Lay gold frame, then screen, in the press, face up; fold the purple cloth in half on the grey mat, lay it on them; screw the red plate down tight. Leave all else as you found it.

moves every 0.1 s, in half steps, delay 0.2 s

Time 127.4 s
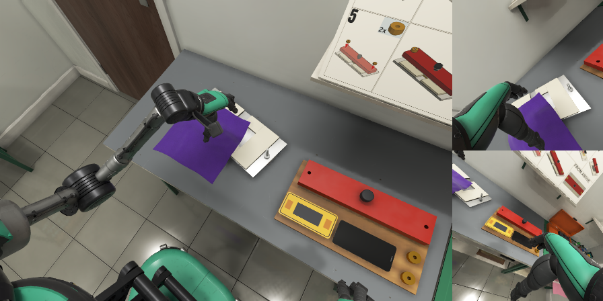C564 R531637230500600500564500577096t515488623i521606624m504606625r487607622l472604602e502566130 L481653340500600499436499423096t515512623i521394624m504394625r487393622l472396602e398650297

hold
B503501504
B511505515
B520509529
B526511537
B527511538
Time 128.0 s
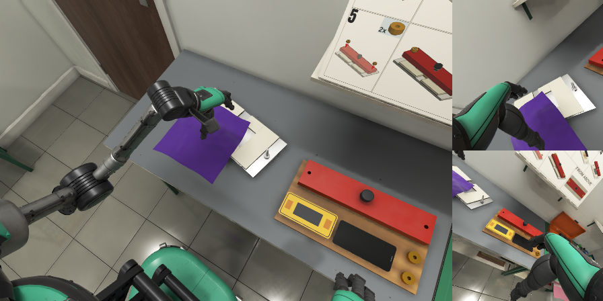C564 R531637235500600501562499579096t515488623i521606624m504606625r487607622l472604602e504566133 L478652344500600500438500421096t515512623i521394624m504394625r487393622l472396602e397650298

R500500503 B524510533
B515507521
hold
hold
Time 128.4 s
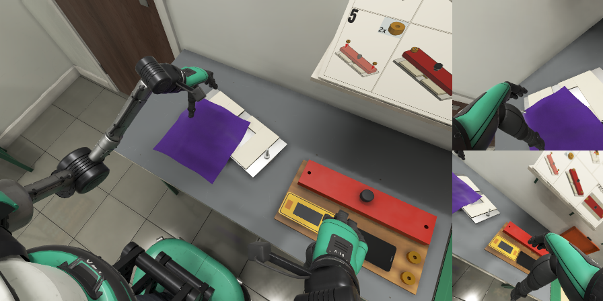C564 R531637261500600500553500585096t515488623i521606624m504606625r487607622l472604602e514566155 L467653363500600499447499415096t515512623i521394624m504394625r487393622l472396602e390650308

hold
hold
hold
hold
